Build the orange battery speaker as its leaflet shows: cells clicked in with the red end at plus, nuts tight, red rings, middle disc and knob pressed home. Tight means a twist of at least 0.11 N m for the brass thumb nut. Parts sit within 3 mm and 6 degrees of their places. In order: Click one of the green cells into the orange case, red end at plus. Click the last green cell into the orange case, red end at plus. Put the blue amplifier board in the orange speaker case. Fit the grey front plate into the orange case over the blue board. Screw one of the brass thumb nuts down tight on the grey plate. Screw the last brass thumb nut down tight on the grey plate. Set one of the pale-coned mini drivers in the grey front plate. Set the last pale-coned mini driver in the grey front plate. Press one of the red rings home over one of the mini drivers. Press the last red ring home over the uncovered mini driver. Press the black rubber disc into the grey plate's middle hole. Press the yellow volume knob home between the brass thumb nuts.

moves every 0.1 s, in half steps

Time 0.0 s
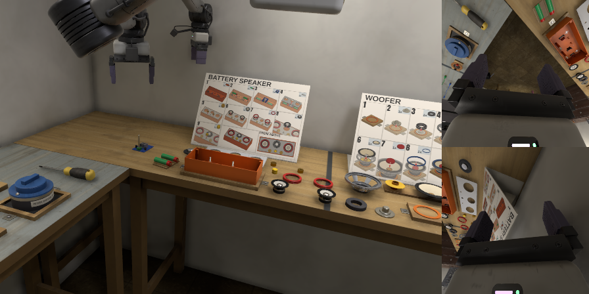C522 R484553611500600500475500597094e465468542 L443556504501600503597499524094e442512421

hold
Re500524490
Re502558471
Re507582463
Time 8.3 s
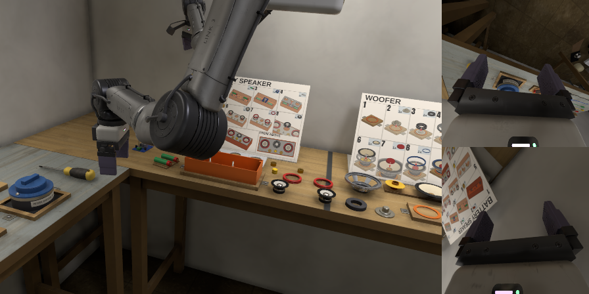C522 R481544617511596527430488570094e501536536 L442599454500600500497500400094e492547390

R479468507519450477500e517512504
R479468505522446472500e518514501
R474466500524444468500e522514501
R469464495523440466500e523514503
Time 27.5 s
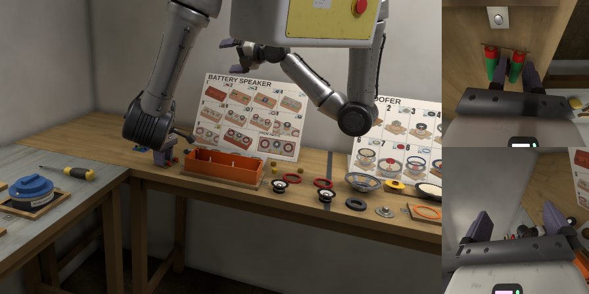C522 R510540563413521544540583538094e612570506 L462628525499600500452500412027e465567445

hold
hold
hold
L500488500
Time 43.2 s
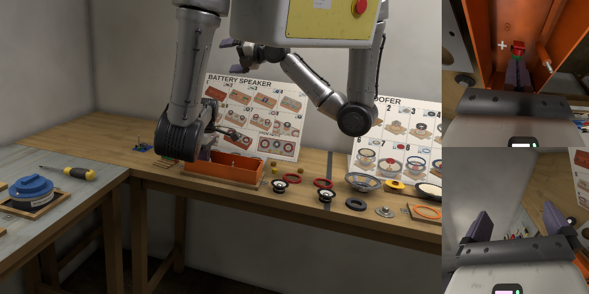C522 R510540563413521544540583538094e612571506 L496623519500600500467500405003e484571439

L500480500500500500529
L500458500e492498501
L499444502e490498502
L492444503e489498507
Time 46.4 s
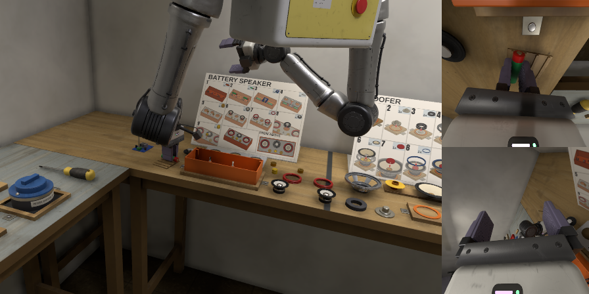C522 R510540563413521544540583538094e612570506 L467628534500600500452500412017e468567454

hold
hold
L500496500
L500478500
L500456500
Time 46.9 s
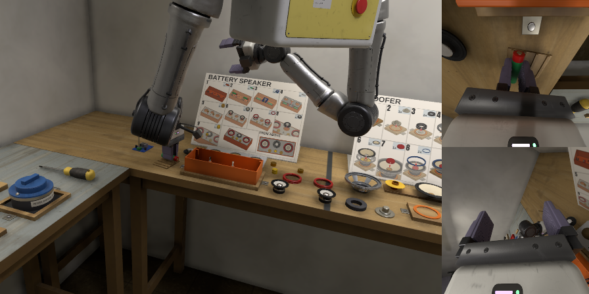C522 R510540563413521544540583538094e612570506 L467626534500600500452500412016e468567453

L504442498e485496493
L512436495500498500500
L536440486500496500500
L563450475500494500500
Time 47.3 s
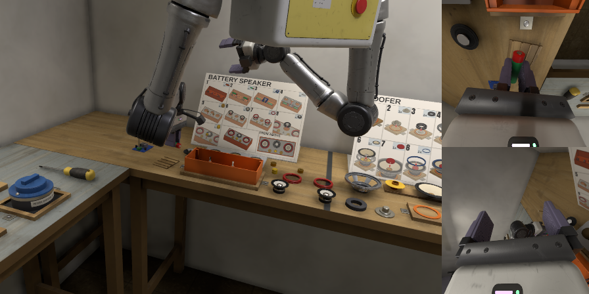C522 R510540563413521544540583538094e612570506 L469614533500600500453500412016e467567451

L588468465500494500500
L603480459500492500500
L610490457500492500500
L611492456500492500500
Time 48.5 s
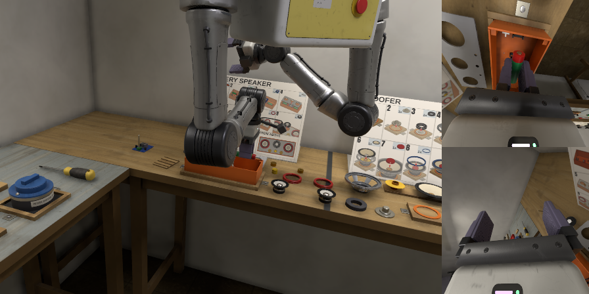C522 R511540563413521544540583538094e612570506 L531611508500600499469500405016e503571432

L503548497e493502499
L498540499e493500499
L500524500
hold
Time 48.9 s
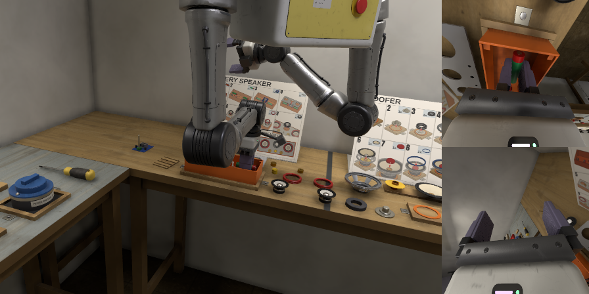C522 R510540563413521544540583538094e612570506 L532620508500600500469500405016e502571432

L500502500
hold
L500500500
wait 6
L500502500
L500506500
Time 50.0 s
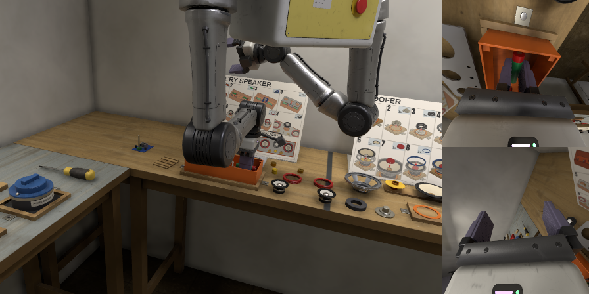C522 R510540563413521544540583538094e612570506 L532620508500600500469500405016e502571432

L500510500502498501500
L500510500
L501510498500500500500
L500510500
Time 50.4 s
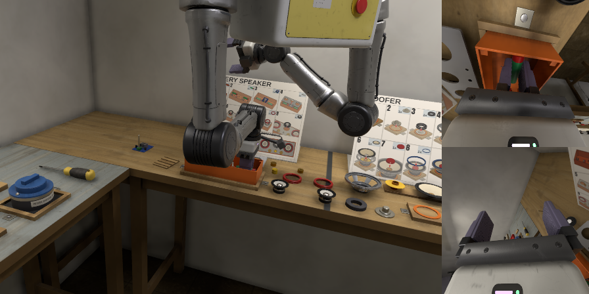C522 R510540563413521544540583538094e612570506 L532623508500600500469500405016e502571432

L500510500
L500510500
L500510500
L500510500
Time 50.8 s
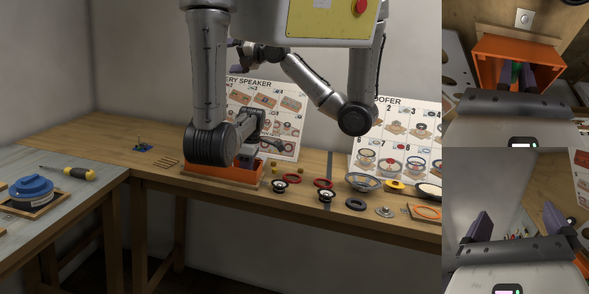C522 R510540563413521544540583538094e612570506 L532625508500600500469500405016e502571432

L500510500
L500510500
L500512500
L498514499
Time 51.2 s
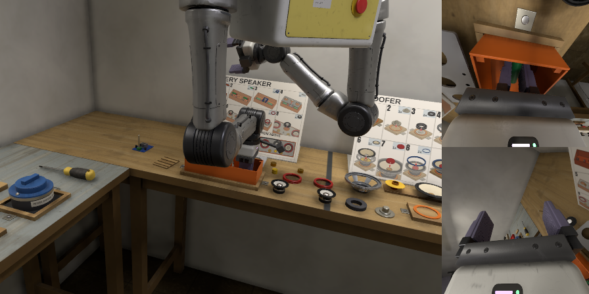C522 R510540563413521544540583538094e612570506 L532626508500600500469500405016e502571432

L500516497
L498518496
hold
hold
L498506499499500502510
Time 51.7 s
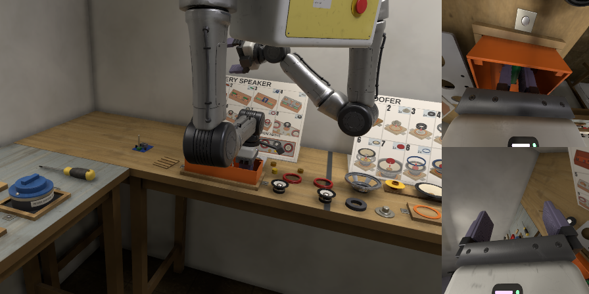C522 R510540563413521544540583538094e612570506 L532627508500600500469500405016e502571432

L500502500
hold
hold
hold
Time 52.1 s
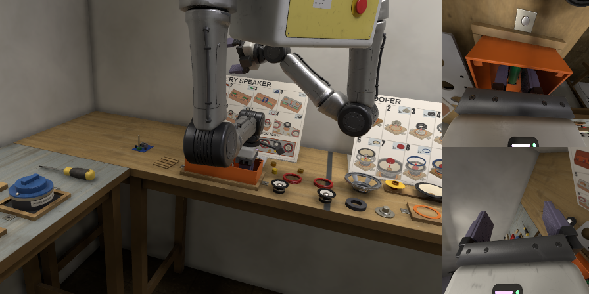C522 R510540563413521544540583538094e612570506 L532627508500600500469500405026e502571432

L500498500
hold
hold
hold
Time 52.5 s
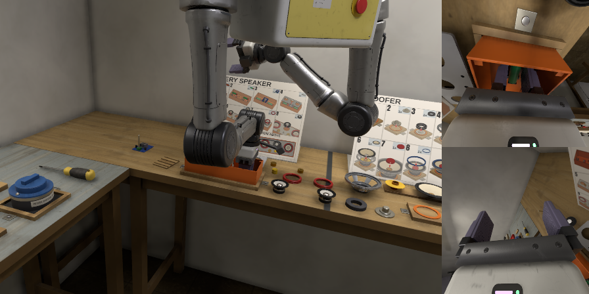C522 R510540563413521544540583538094e612570506 L532627508500600500469500405026e502571432

L500476500500500500511
L500452500e495500496
L500438500e497500497
L497434503500502500500e499502502
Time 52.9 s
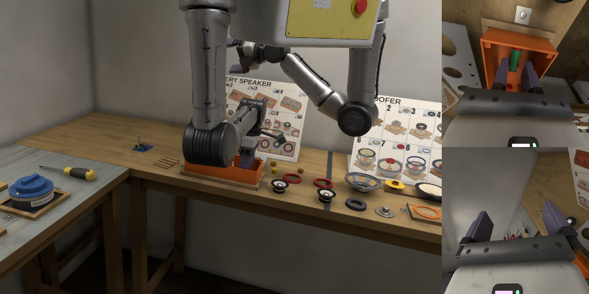C522 R510540563413521544540583538094e612570506 L532616508500600500469500405026e502571432

L482436511500510500500e487502512
L461446524500518500500e467504527
L428466541500532500500
L405488556500544500500
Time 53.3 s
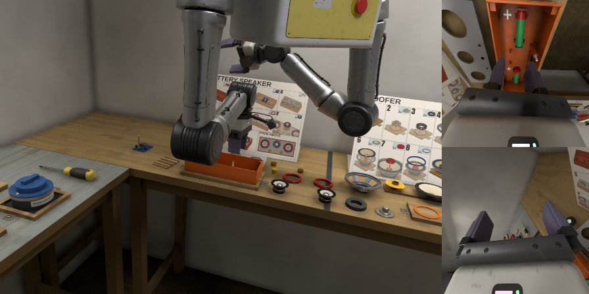C522 R511540563413521544540583538094e612570506 L524607513500600500456500410037e494572437

L393500564500550500500
L389504566499552502500
L389506566500554500500
L386506566500554500500
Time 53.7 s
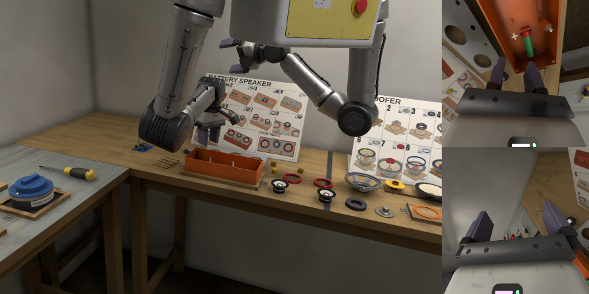C522 R510540563413521545540583538094e612570506 L497608528500600500422500438037e474569449

L386506566500554500500
L388506567500554500500e412460557
L388508567500556500500
L386506566500554500500
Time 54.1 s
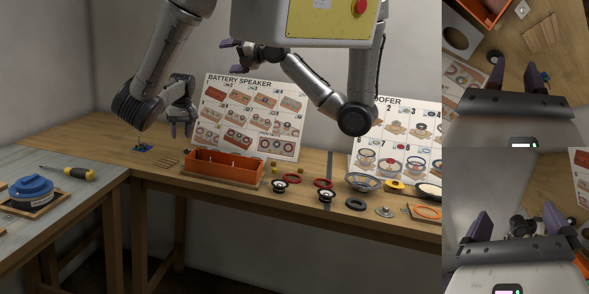C522 R510540563413521545540583538094e612571506 L472609543500600500403500474037e456561462

L390506564500554500500
L389506566500554500500
L393506564500552500500
L401506558502548501500
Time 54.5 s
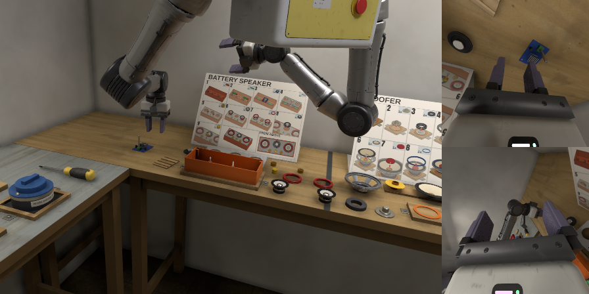C522 R510540563413521545540583538094e612571506 L448611557500600499401500513037e445551475

L423504544502538501500
L448502530500526500500
L476502516500514500500
L492502506502506501500
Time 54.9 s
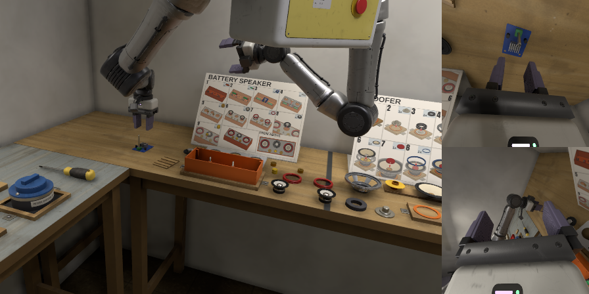C522 R510540563413521544540583538094e612571506 L438611563500600500404500530037e443545484

hold
L501502498500500500500
hold
hold
L504524498500508500500
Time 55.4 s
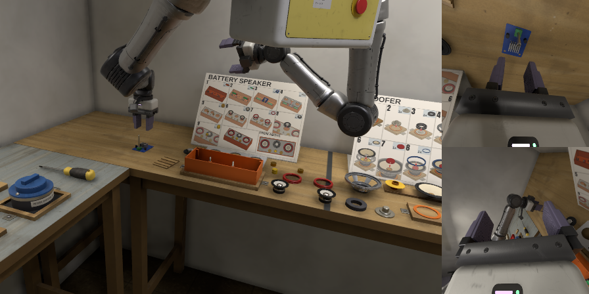C522 R510540563413521544540583538094e612571506 L438612563500600500405500531037e443545484

L505548497500514500500
L505558497500512500500
L503554497500506500500
L501546498
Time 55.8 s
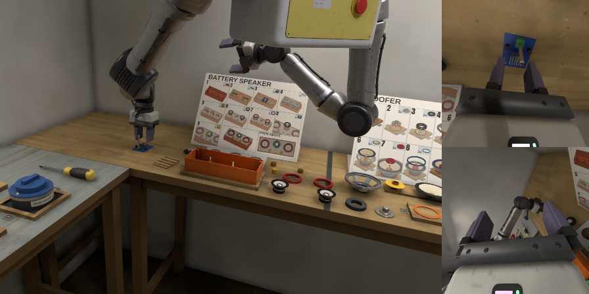C522 R510540563413521544540583538094e612571506 L439622562500600500407500537037e448546487

L500536500500502500500
L499520502
L499508502
hold
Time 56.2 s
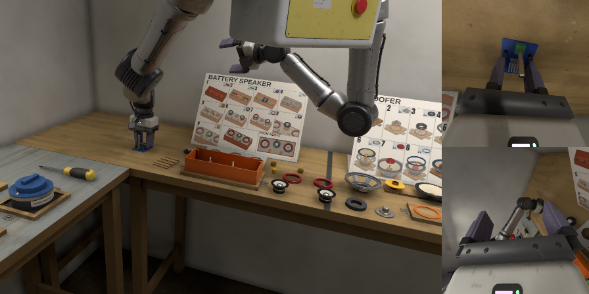C522 R510540563413521544540583538094e612571506 L439628562500600500408500538037e451547489

hold
hold
L500500500500500500477
hold
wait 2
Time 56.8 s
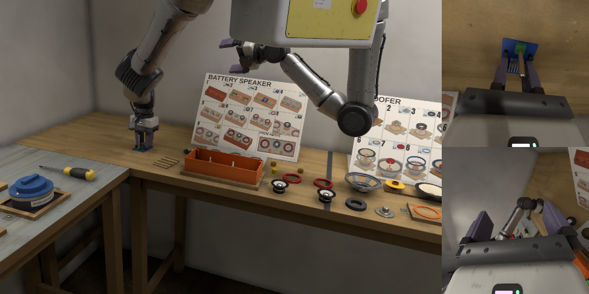C522 R510540563413521544540583538094e612571506 L439628562500600500408500538024e451547489

hold
hold
L501486498
L503464497
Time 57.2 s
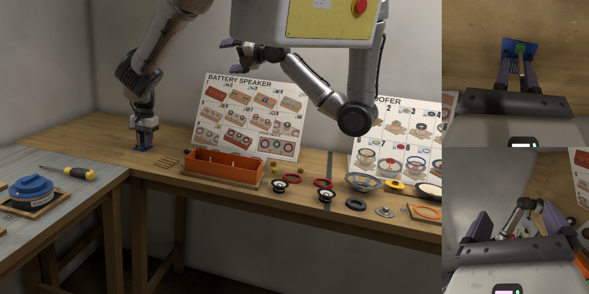C522 R510540563413521544540583538094e612571506 L440627562500600500408500538023e450547489

L519448487500498500500
L546446471
L576458451500498500500
L594470439
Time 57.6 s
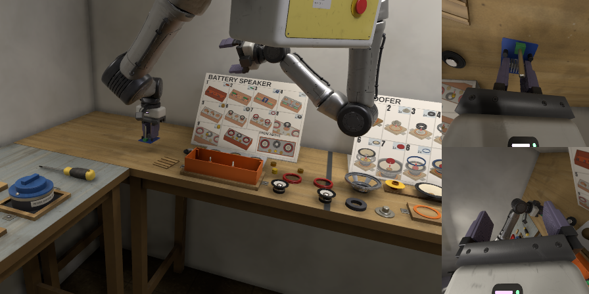C522 R510540563413521544540583538094e612571506 L448616556500600500407500537023e445550477

L605476432498496499500e501526438
L609480430498496499500
L609482430
L612482430498496499500
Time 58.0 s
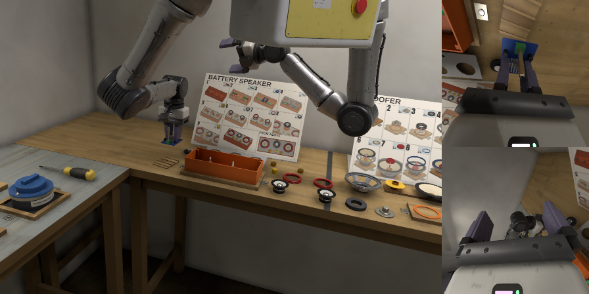C522 R510540563413521544540583538094e612570506 L471611542500600500406500535023e447556464

L611482432
L611480432500498500500
L608480432500498500500
L608484432500496500500
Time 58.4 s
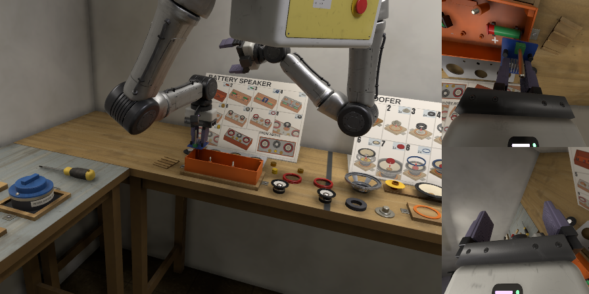C522 R510540563413521544540583538094e612570506 L495607527500600500406499533023e455562456

L600494438
L584510448498498499500
L560528464498498499500
L528544482
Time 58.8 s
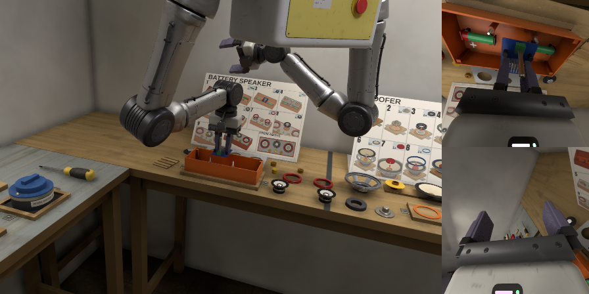C522 R510540563413521544540583538094e612570506 L514608515500600500405500531023e464566450

L508552494
L500550500
L500536500
L500518500
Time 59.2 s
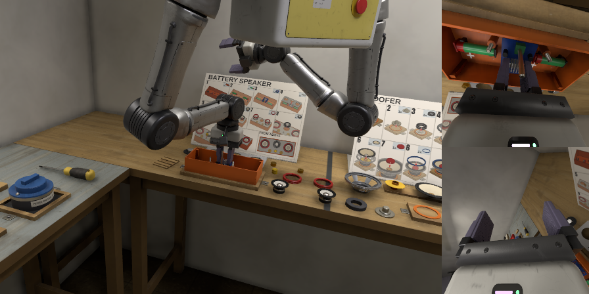C522 R510540563413521544540583538094e612570506 L515619515500600500405500531023e466567449

hold
L500500500
hold
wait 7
L500502500
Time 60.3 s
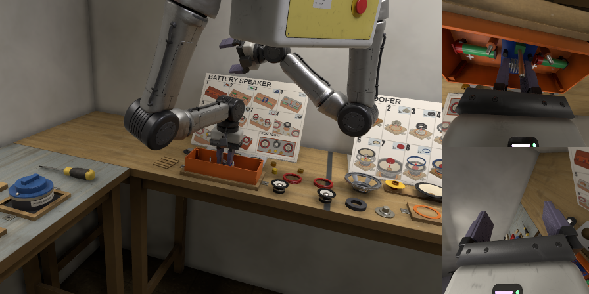C522 R510540563413521544540583538094e612570506 L515619515500600500405500531023e467567449

L500506500
L500510500
L500512497
L500510497
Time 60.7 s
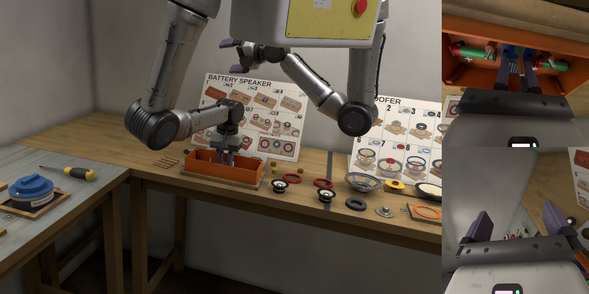C522 R510540563413521544540583538094e612570506 L515621514500600500405500531023e467567448

L500510500500498500500
L500512500
L500512500
L500510500
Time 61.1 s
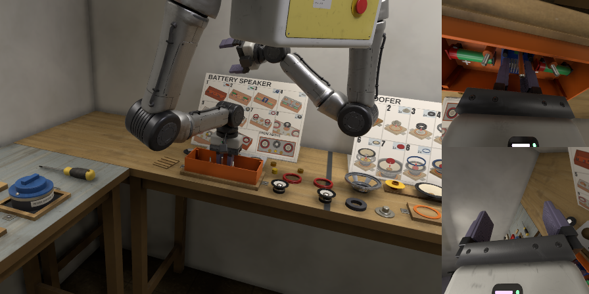C522 R510540563413521544540583538094e612570506 L515624514500600500405500530023e467567448

L500510500
L500510500
L498508499
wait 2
L500502500500500500510
hold
L500500500
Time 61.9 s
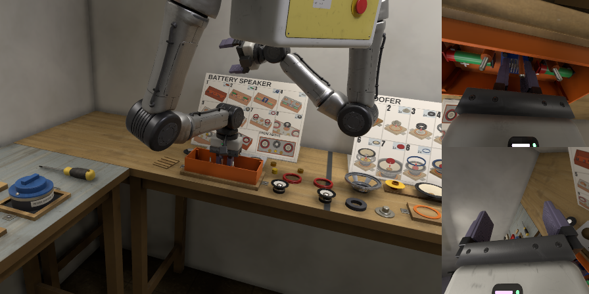C522 R510541563413521544540583538094e612570506 L515625514500600500405500530023e468568448

hold
hold
L500500500
hold
hold
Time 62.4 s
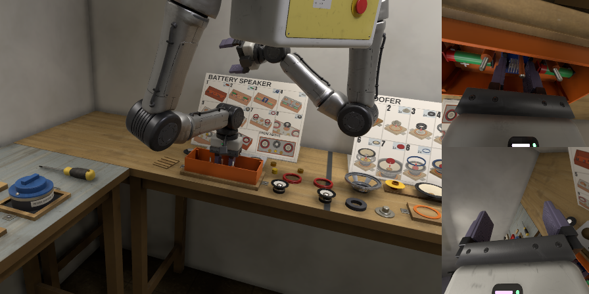C522 R510540563413521544540583538094e612570506 L515625514500600500405500530033e468568448

L500478500500500500519
L500454500
L499442502e484494507
L500440503500498500500
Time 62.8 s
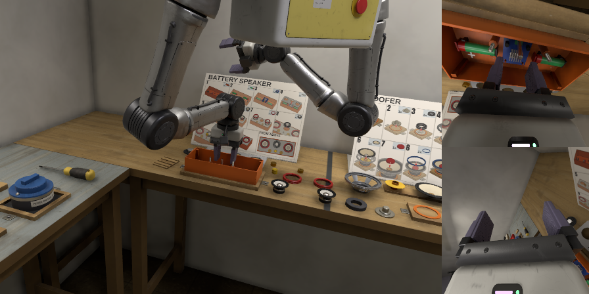C522 R510540563413521544540583538094e612570506 L515616514500600500405500530048e466567449

L505442507496482502500
L512452510490460502500
L518474518484438500500
L520492523480422499500
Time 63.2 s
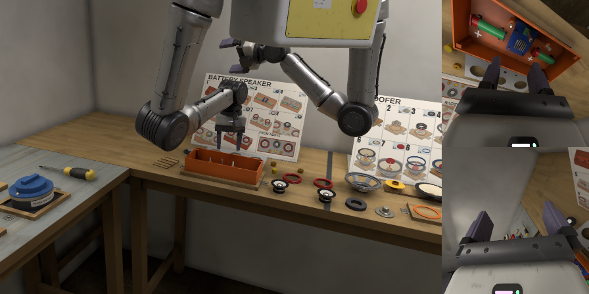C522 R510540563413521544540583538094e612570506 L517607517501600491400501495052e473569451

L522502527479414497500
L524506528478410495500
L526506528481410489500
L528506529483410486500
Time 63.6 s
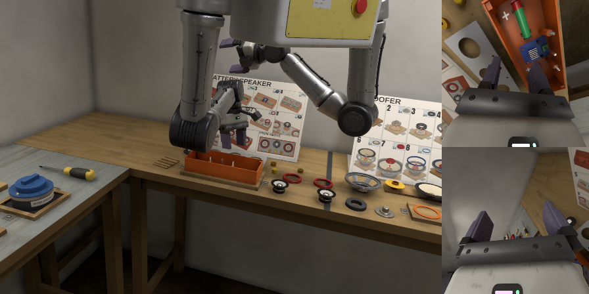C522 R510540563413521544540583538094e612570506 L523608523517597481425501434052e491571453

L528506532486410486500
L528506535489408482500
L528506535493408481500e574494487
L525506535497408479500e555494481
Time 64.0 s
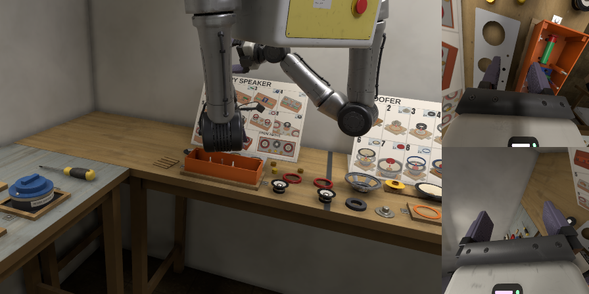C522 R510540563413521544540583538094e612570506 L529610531540591494485500401052e509571452

L523506538500410479500e542494475
L522504539503408479500e530496468
L523504541508408478500e521498460
L519504540511410481500e519498456
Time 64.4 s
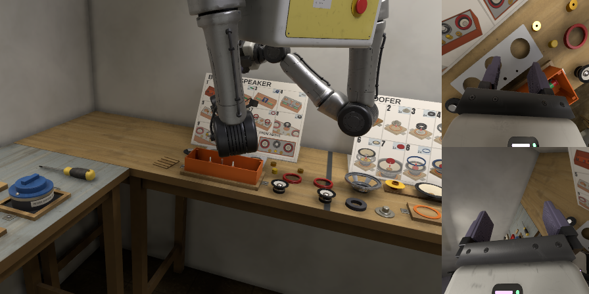C522 R510540563413521544540583538094e612570506 L533611538548584523544500410052e516570446

L517506538514414483500e526494457
L514508536516420487500e528492464
L512512529515436492500e515494473
L507514519511458496500e503498484
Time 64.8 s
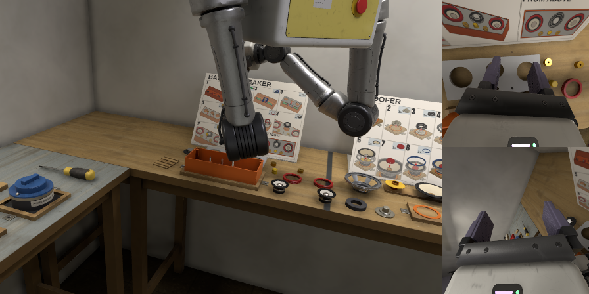C522 R511540563413521544540583538094e612570506 L536613546531575558588500453052e521568439

L502512510507478498500e500500494
L500506503e500500497
Le498500499
hold
hold
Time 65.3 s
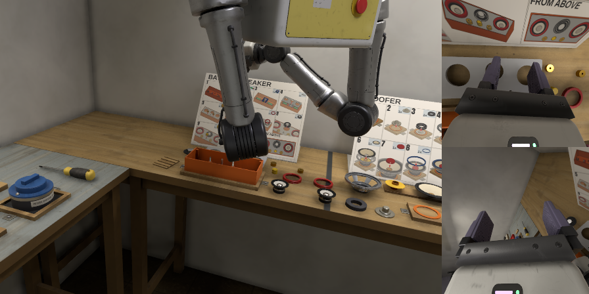C522 R510540563413521544540583538094e612570506 L536615547528574561591500458052e521568438

L496520502
L493542502
L493546502
L497536500
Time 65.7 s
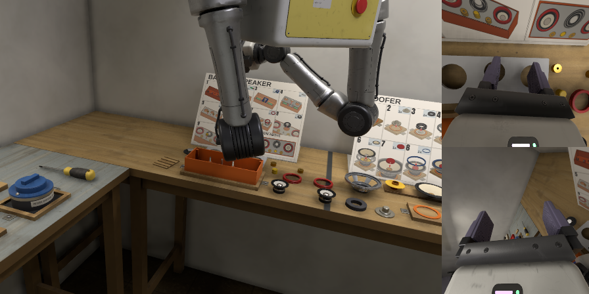C522 R510540563413521544540583538094e612570506 L535621547528574561591500458052e519569440

L500522500
L500510500
hold
hold
L500500500500500500472
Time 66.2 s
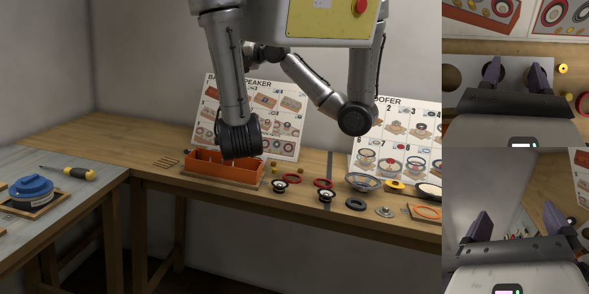C522 R510540563413521544540583538094e612570506 L535624547528574561591500458052e518569440

hold
hold
hold
hold
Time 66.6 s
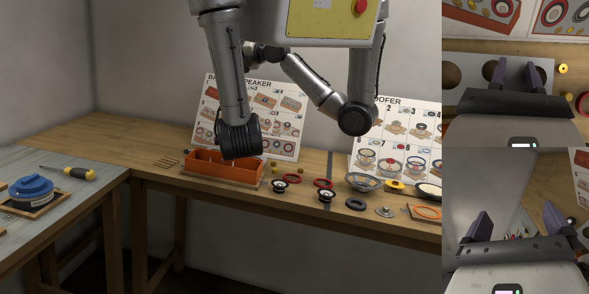C522 R510540563413521544540583538094e612570506 L535624547528574561591500458033e518569440

hold
L500496500
L500478500e500500494
L500458500e503500490
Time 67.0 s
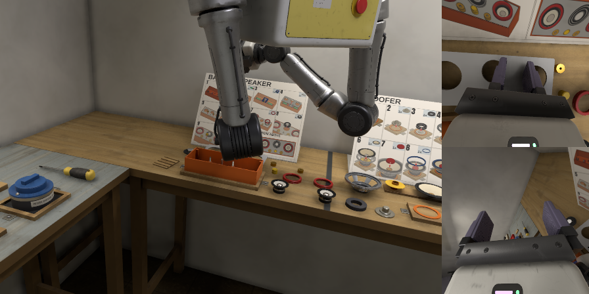C522 R510540563413521544540583538094e612570506 L535621547528574561591500458032e518569440

L500446494e509498487
L498440487e511496481
L490442465e505496460
L480452441e495494438
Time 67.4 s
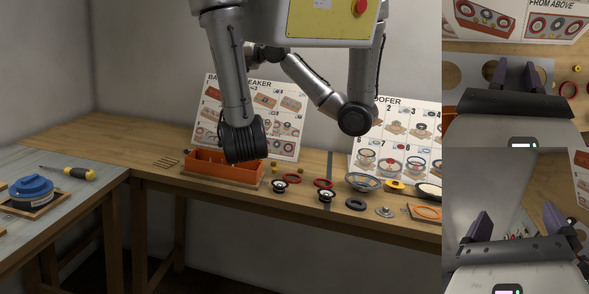C522 R510540563413521544540583538094e612570506 L534609542528574561591500458032e520568434

L470474414e482492416
L467490401e473486406
L467500401e468482405
L470504409e466478413
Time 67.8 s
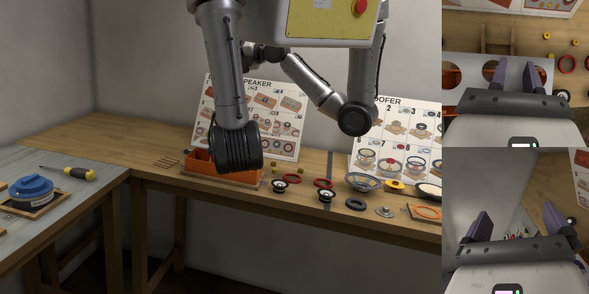C522 R510540563413521544540583538094e612570506 L527606522528574561591500458032e515565415

L476506430e473480433
L483504452
L491502477
L497500492
